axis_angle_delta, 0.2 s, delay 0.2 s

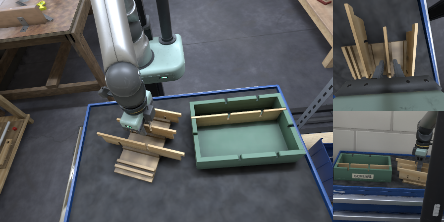R 480 64 47, -1 0 -100, -94 34 1, 26. Camera 790 181 596, -55 -7 -83, 5 99 -12

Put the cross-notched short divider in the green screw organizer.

position: -0.1 0.0 -0.1; gripper: 0.0
